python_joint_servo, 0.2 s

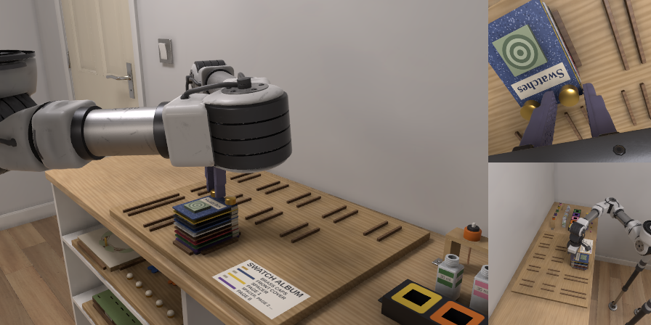R joints 62 94 -86 128 -85 91 -101, 616 18 109, 0 0 -100, 21 98 0, 31. Torso joints 639. Base. Camera 127 -674 448, 60 73 -32, 77 -64 -2
arm.servo_j([1.074, 1.638, -1.504, 2.239, -1.481, 1.582, -1.767])
arm.gripper.move(0.031)
torso.move(0.639)
base.move(0.000, 0.000, 0.000)

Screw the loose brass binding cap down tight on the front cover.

arm.servo_j([1.070, 1.621, -1.496, 2.236, -1.488, 1.598, -2.324])
